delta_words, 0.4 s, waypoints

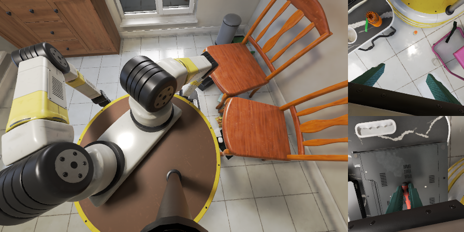R 78 1069 493, 0 100 0, 20 0 -98, 17. L -481 911 379, 0 100 0, -64 0 -77, 110. Camera 1375, 0 93 36, 100 0 0

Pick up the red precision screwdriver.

R left 1 up 7 tipaway 0 close 17 L right 1 up 9 away 1 tipaway 0 close 40
